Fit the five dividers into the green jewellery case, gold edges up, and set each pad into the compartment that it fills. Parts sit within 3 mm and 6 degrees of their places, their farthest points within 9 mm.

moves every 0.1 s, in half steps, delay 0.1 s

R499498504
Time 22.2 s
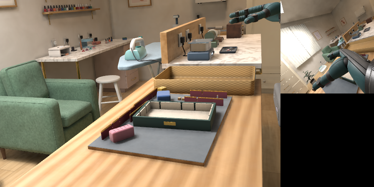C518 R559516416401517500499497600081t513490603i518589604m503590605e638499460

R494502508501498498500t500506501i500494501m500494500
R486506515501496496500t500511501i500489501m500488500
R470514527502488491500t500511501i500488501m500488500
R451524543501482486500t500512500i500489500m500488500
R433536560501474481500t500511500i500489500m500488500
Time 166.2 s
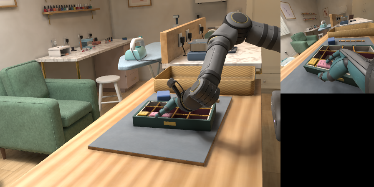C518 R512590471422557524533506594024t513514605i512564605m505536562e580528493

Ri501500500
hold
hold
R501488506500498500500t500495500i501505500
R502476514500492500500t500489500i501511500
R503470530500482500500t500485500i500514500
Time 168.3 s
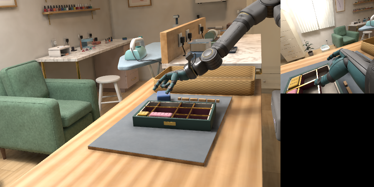C518 R516581510433558453444503583047t513498605i512579605m505536562e625511527

R507506575503450500500
R507506575502450501500
R507508575502450501500
R505510574500450500500
R505512574502450501500
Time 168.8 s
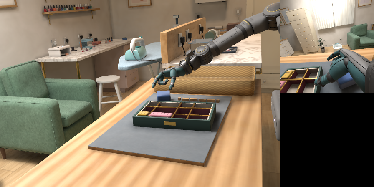C518 R518582524453558434419501559047t513498605i512579605m505536562e634525536

R505514571502450501500
R505516571502450501500
R505516571502450501500
R504516568500452500500
R504516562500458500500
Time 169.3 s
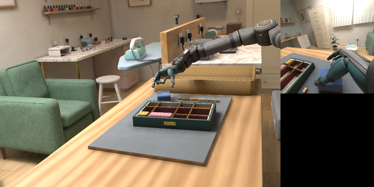C518 R520585538478559422404500527047t513498605i512579605m505536562e627540540

R504514548500466500500
R503510532500478500500
R504504518500488500500
hold
R500500503500498500500
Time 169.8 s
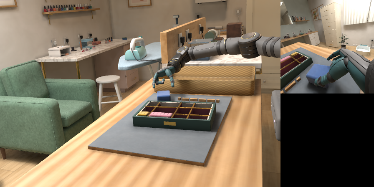C518 R521588546494558419400500508047t513498605i512579605m505536562e610551535

hold
hold
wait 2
R499504494
R500512487
R498522476
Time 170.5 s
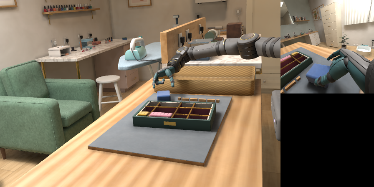C518 R521588546494558419400500507047t513498605i512579605m505536562e609551534

R497530468
R497530468
R497524473502500501500
R499514484
hold
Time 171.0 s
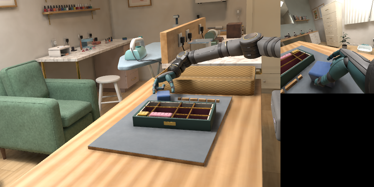C518 R520593541494559419400500507047t513498605i512579605m505536562e613551536

hold
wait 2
Rt500504500i500495500
hold
Rt500504500
Rt500504500i500495500
